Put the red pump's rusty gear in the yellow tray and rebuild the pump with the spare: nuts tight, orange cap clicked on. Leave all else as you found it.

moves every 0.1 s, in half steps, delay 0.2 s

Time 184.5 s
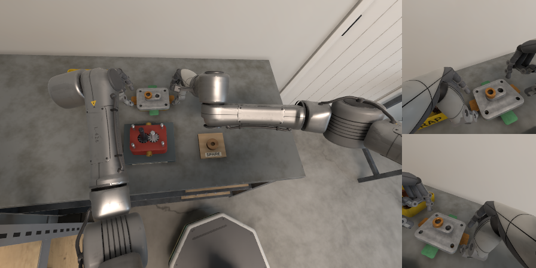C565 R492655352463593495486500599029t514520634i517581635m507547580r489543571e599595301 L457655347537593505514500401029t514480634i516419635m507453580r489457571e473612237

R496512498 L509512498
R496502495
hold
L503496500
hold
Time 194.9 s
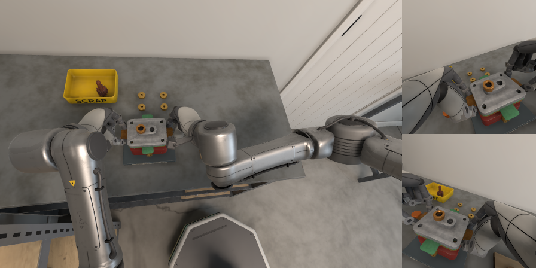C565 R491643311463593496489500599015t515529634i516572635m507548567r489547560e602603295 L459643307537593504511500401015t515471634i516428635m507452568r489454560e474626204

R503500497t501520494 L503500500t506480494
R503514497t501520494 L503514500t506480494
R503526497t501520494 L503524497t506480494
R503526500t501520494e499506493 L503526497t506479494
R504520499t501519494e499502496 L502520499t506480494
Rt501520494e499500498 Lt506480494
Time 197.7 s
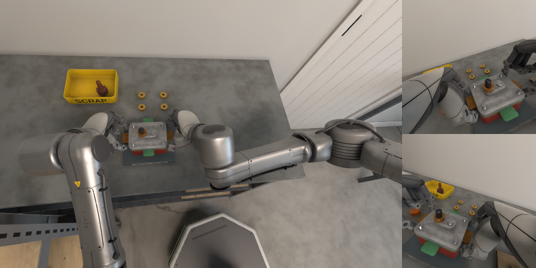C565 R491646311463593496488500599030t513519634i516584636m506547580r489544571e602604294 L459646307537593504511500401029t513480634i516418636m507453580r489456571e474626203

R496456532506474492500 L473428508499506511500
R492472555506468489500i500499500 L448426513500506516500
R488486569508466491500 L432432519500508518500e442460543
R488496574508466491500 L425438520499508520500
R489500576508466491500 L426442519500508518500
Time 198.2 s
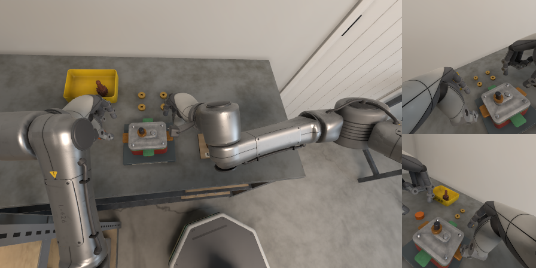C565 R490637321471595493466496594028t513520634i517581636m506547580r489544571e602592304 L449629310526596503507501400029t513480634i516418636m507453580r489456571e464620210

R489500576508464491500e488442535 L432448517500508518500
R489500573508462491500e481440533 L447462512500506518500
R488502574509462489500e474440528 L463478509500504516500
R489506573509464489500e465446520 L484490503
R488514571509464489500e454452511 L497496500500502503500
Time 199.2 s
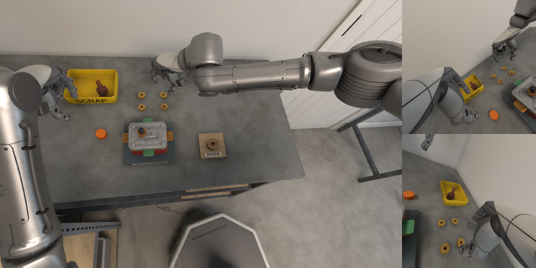C565 R483646355494600496416497554028t513520634i517581636m506547580r489544571e587568313 L431619314510599501499501400029t513480634i516418636m507453580r489456571e451610217

R503528503508474491500
R503512497506484495500
hold
hold
hold
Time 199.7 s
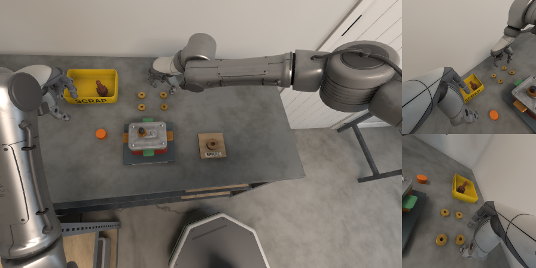C565 R483653358500600500407500538028t513520634i517581636m506547580r489544571e578568310 L431619314510599501500501400029t513480634i516418636m507453580r489456571e451610217

hold
hold
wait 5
R506496495
hold
R506496495
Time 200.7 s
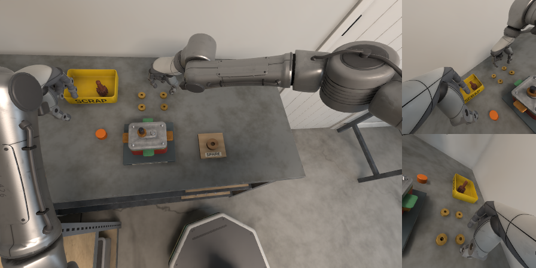C565 R483653357500600500407500538028t513520634i517581636m506547580r489544571e579568310 L431619314510599501499501400029t513480634i516418636m507453580r489456571e451610217

hold
hold
R506512495
R506526495
R506530495
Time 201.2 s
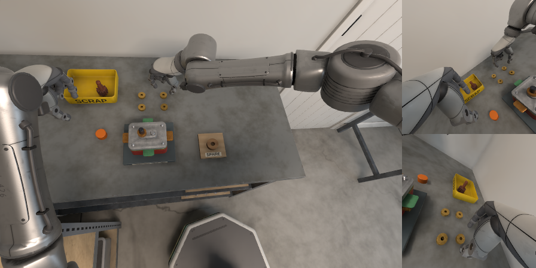C565 R483653357500600500407500538028t513520634i517581636m506547580r489544571e579568310 L431619314510599501499501400029t513480634i516418636m507453580r489456571e451610217

R503524495
R505520496
R505516493
hold
R505500496
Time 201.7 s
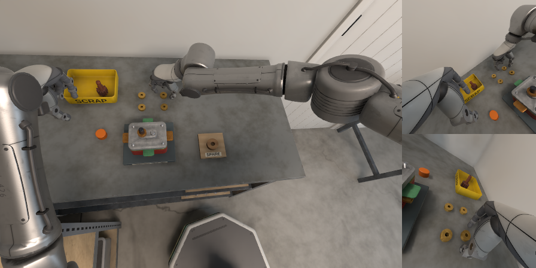C565 R483661357500600500407500538028t513520634i517581636m506547580r489544571e575573306 L431619314510599501500501400029t513480634i516418636m507453580r489456571e451610217

hold
hold
Rt500501500i499498500
Rt501505500i500495500
Rt501508500i500491500
Rt501510500i500489500
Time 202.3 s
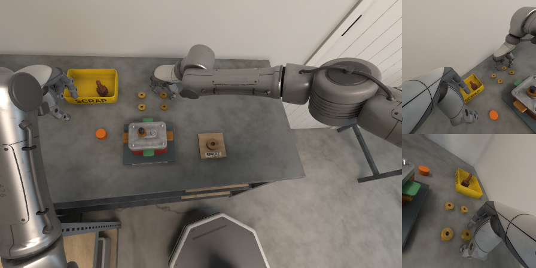C565 R483662357500600500407500538026t514521634i516580636m506547580r489544571e575574305 L431619314510599501500501400029t513480634i516418636m507453580r489456571e451610217

R506496495t502510500i500492500
Rt500503500i500494500
Rt500503500i500496499
Rt500502499i501494498
Rt501511497i502488496m500500497r500500497
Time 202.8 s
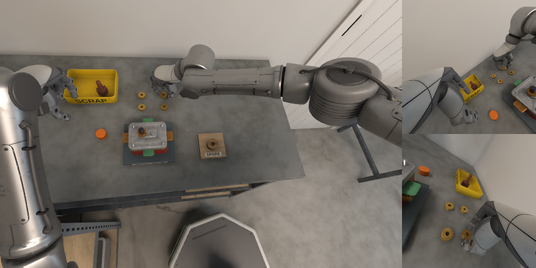C565 R483662357500600500407500538012t515530634i516571636m507547580r489544571e575574305 L431619314510599501500501400029t513480634i516418636m507453580r489456571e451610217

Rt502518494i503482494
R505492496t501517495i502485495m500500496r500500497
R505476496t501509498i501491498m500500497r500500497
R505458493t500507499i500493499m500500497r500500497
R507434486t500507498m500500497r500500497
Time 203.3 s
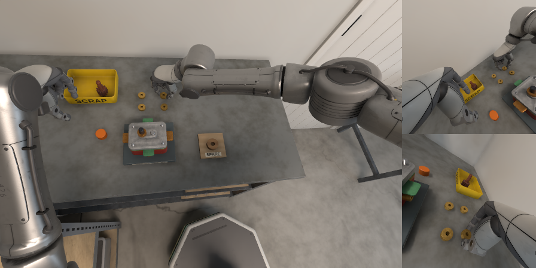C565 R483660357500600500407500538010t516532634i517568635m507547576r489544568e575573306 L431619314510599501499501400029t513480634i516418636m507453580r489456571e451610217

R506418473t500508498i501491498m500500497r500500497e544450541
R508416448t501511497i502489497m500500497r500501497e551450540
R508428421t501513497i502487496m500500497r500501497
R508448400t501515496i502485495m500500497r500501497
R506466391t501517495i502484494m500500497r500501498
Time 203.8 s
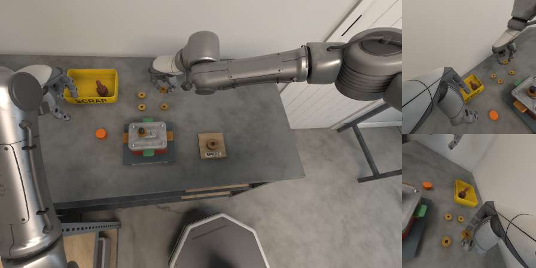C565 R484643348500600501408500538010t515531634i517568636m507547571r489545563e589562316 L431619315510599501499501400029t513480634i516418636m507453580r489456571e451609217

R506478388t501518494i503482493m500501498
R507482393t502519494i503483494m500501498r500502499e513514499
R506492410t502519494m500501499e505516496
R505500432t502518494e498516494
R503504463t502518494e496510495
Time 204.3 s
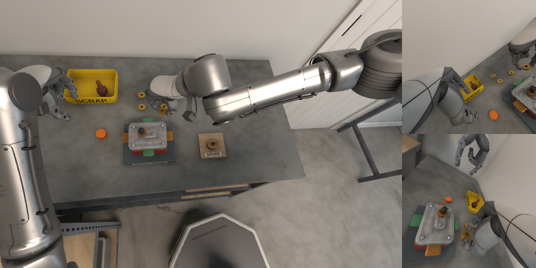C565 R485637322500600501408499538010t516532634i517568635m507548568r489547560e596566317 L431619314510599501499501400029t513480634i516418636m507453580r489456571e451610217

R504500486t502518494e496502498
R503498497t501512497i502488497e497498500
Rt500507498i501493498e497498500
Rt500507498
Rt500507499
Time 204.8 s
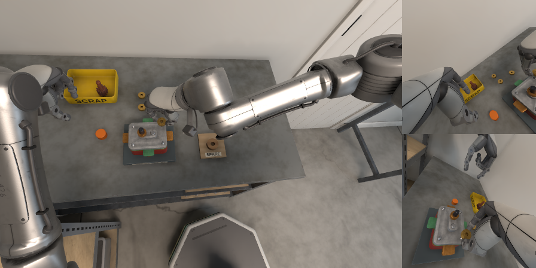C565 R485637318500600500407500538010t516532633i517568635m507548568r489547560e596567317 L431619315510599501499501400029t513480634i516418636m507453580r489456571e451610217

Rt501507499
hold
hold
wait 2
R501500502
hold
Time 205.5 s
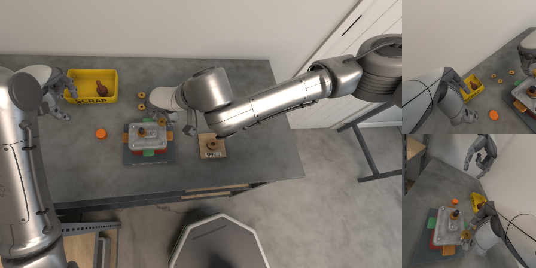C565 R485637318500600500407500538011t515531634i517568635m507548568r489547560e596567317 L431619314510599501500501400029t513480634i516418636m507453580r489456571e451610217

hold
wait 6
R503508500
R501516502
R502518499t501509498i500494499
R502514499501504502500
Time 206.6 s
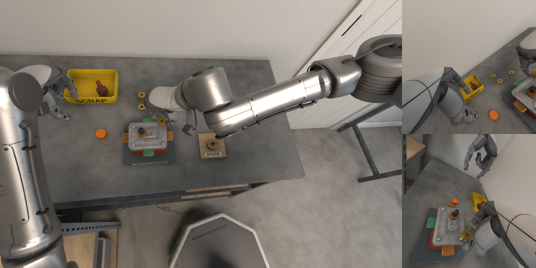C565 R485639318500600500407500538011t515531634i517568635m507548568r489547560e595568316 L431619314510599501500501400029t513480634i516418636m507453580r489456571e451610217

R504508499500528500500
R504502499500552500500t501510497i501490497e483540478
R502498499500566500500t502513497i502488497
R502498499501566502500t502514496i502486496
R502498499501544502500t502517495i502485495
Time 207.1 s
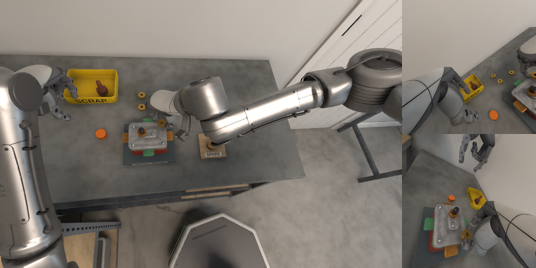C565 R485642318500600500419500559011t515531634i516568635m507548568r489547560e593576312 L431619314510599501500501400029t513480634i516418636m507453580r489456571e451610217

Rt503519494i503484494
Rt503521493i503482494
Rt503521493
Rt502516496i502487496
Rt501505499i501495499
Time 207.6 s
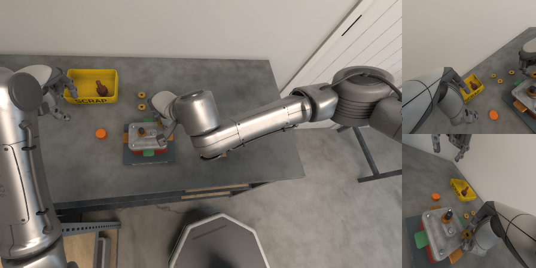C565 R485642318499600500436500577010t515531634i517567635m507548568r489547560e590580309 L431619314510599501499501400029t513480634i516418636m507453580r489456571e451610217

Rt500499500i501500500
Ri500501500
Rt500499500
Ri500501500
Rt500498500i500503500
R503498497
hold
Ri500502500m500499504r500498504
R502498496500498500500t500501500m500499506r500499505
R495496476500486500500i499501500m500500506r500499506e493488504
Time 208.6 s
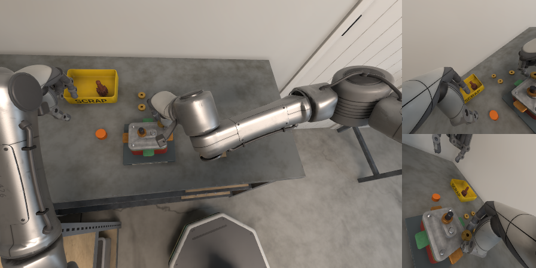C565 R485642318499600500436499577017t515527634i517572635m507548568r489547560e590580309 L431619314510599501500501400029t513480634i516418636m507453580r489456571e451610217

R493494458500472500500i499501500m500500503r500499506
R515494474500466500500m500500502
R541496507500470500500m500500502r500498504
R549498532500480500500m500500502
R541500547i499495499m500500505
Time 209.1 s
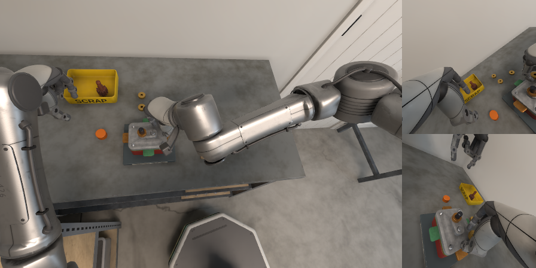C565 R485641313500600500423499564017t515528634i516575636m507547574r489545569e595577312 L431619314510599501499501400029t513480634i516418636m507453580r489456571e451610217

R504500550i500487498
R463498543i501490499m500500502
R448496511i500498500m500500501e441488490
R458498476i500501500
R466498458i500502500
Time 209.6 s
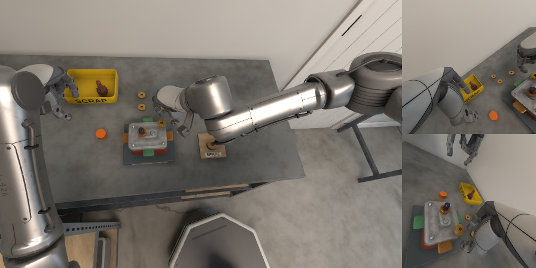C565 R486641324500600500419500559015t515528634i516571635m507547579r489543571e593574313 L432619315510599501499501400029t513480634i516418636m507453580r489456571e451610217

R471498448
R505498451t503514498
R543498455t502512498
R555500487t501503499
R547500520t500499500e537492515
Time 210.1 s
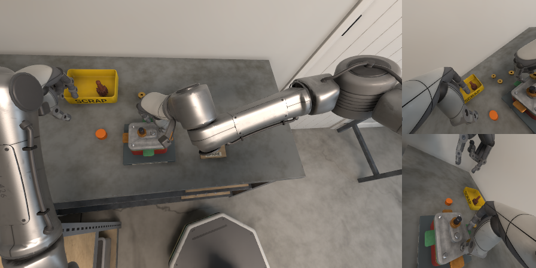C565 R481641313500600501419500559016t515528634i517573635m507547580r489543571e592576311 L431619314510599501500501400029t513480634i516418636m507453580r489456571e451610217

R537498539t500497501
R535500552
R505502554i499489499
R467498545i500491499
R453496509i500498500
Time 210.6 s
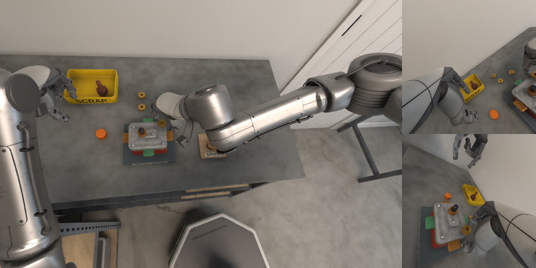C565 R490642320500600500419500559018t515528634i516577636m507547580r489543571e598574314 L431619314510599501500501400029t513480634i516418636m507453580r489456571e451610217

R456496474i499500500
R465498456i500501500
R470496447e466506485
R505496448t502514499e499506496
R541498456t502512498
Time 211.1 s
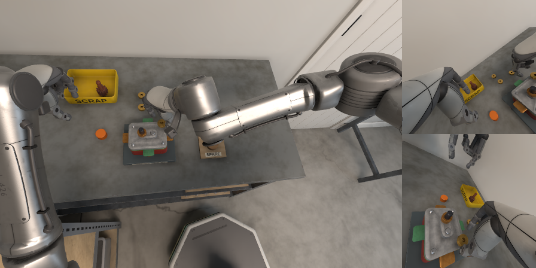C565 R481642319500600500419500559027t513517635i516573635m507547580r489543571e588575311 L432619315510599501499501400029t513480634i516418636m507453580r489456571e451610217

R555500487t501503499
R547498520t500499500
R537498539t499497501
R535500552
R503502553i499489498
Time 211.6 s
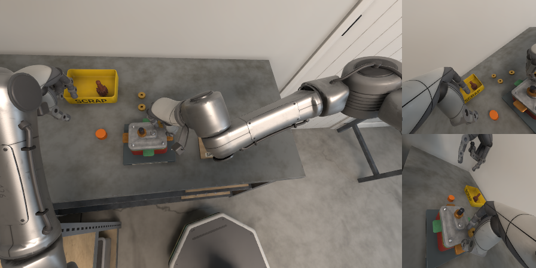C565 R487641314499600500419499558018t515529634i519581637m507547580r489543571e597576313 L431619314510599501500501400029t513480634i516418636m507453580r489456571e451610217

R467500545i499490499e455484497
R451496511i499498500
R458496476
R466496455i500502500
R471496446
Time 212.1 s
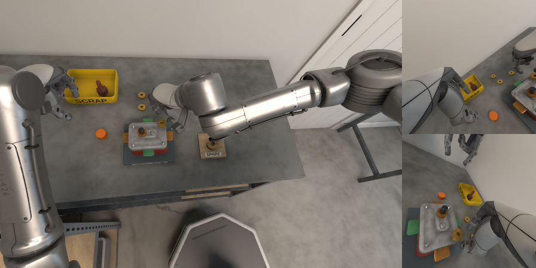C565 R484642323500600500420500559018t514525635i516572635m507547580r489543571e592573313 L432619315510599501499501400029t513480634i516418636m507453580r489456571e451610217

R504496446t502513498
R541500456t502512498e534510505
R555500487t500503499
R547500520t500499500
R537498539
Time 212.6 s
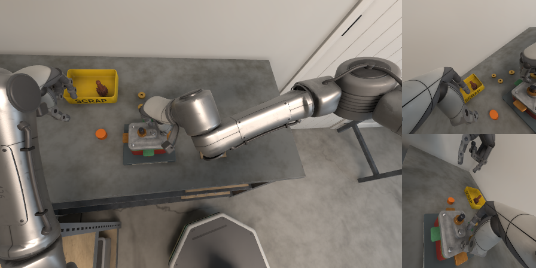C565 R484642312500600501419499559014t515530634i516574635m507547580r489543571e594576312 L431619314510599501500501400029t513480634i516418636m507453580r489456571e451609217

R535500552i499496499
R503500553i499488499
R466498543i500490499
R451496511i500498500
R458498476i500501500e455498488
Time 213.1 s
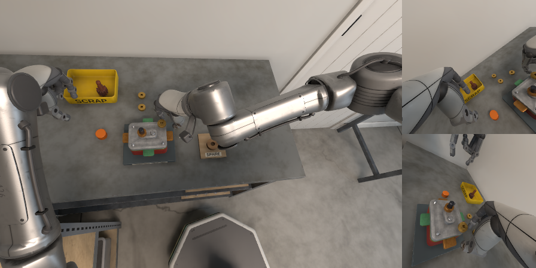C565 R489642322500600500419500559016t515528634i516574635m507547580r489543571e595574314 L432619315510599501499501400029t513480634i516418636m507453580r489456571e451609217

R466496458
R470496447
R504496446t502514499
R542500453t502513499
R555500487t501503500
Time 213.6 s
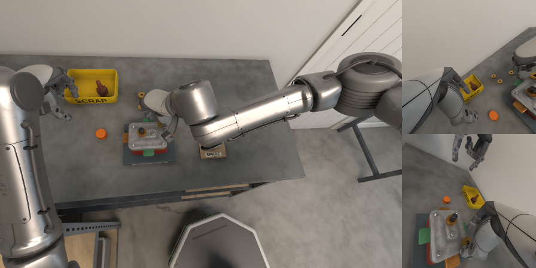C565 R480642316500600500419500559021t514523634i516573635m507547580r489543571e589575311 L432619314510599501499501400029t513480634i516418636m507453580r489456571e451610217

R547498520t500499500
R538498541e532484515
R536500548
R505502524t500499500i499488498
R468500496i500490498
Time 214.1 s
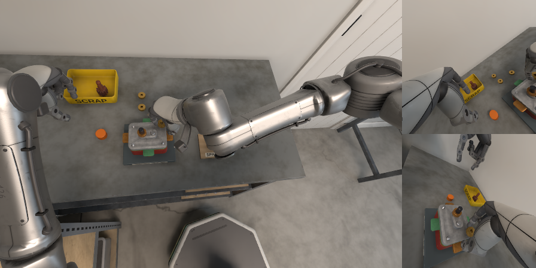C565 R489642317500600501419499559020t515529634i516583637m507547580r489543571e599575314 L431619314510599501500501400029t513480634i516418636m507453580r489456571e451609217

R463498487i500497499
Ri500498500
hold
Ri500501501
hold
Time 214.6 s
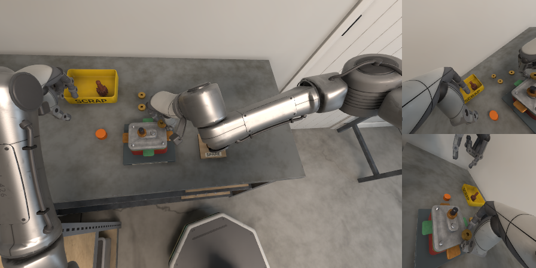C565 R485642318500600500419500559015t515528634i516572635m507547580r489543571e593575312 L431619314510599501499501400029t513480634i516418636m507453580r489456571e451610217

Ri500501500
R500498494
R495496476
R496496461
R516496476
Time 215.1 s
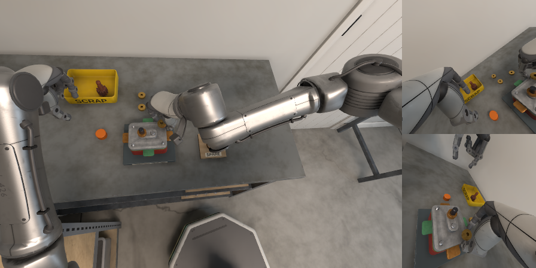C565 R485642318500600500420500559016t515528634i516573635m507547580r489543571e593575312 L431619315510599501499501400029t513480634i516418636m507453580r489456571e451610217

R538498507e532494512
R545498533e539486517
R541500550
R511500546i499487498
R475498535i500490498
